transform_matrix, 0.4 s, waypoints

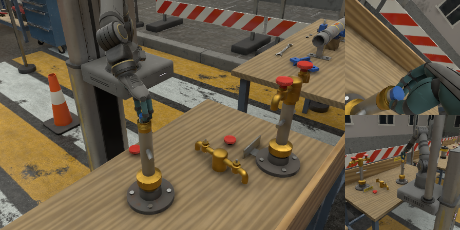R 490 -290 298, 0 0 -100, 97 -24 0, 18, tips 12 24 105, 18 57 105, 4 52 105. Base. Camera 1018 -743 727, -58 62 -53, 74 67 -3
matrix: 0.245 0.970 -0.001 0.490 0.970 -0.245 -0.001 -0.290 -0.002 -0.001 -1.000 0.298; gripper: 0.018; thumb: 0.012 0.024 0.105; index: 0.018 0.057 0.105; middle: 0.004 0.052 0.105
base: 0.000 0.000 0.000

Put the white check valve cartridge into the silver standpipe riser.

matrix: 0.245 0.970 -0.002 0.490 0.970 -0.245 -0.001 -0.289 -0.002 -0.001 -1.000 0.297; gripper: 0.017; thumb: 0.013 0.023 0.105
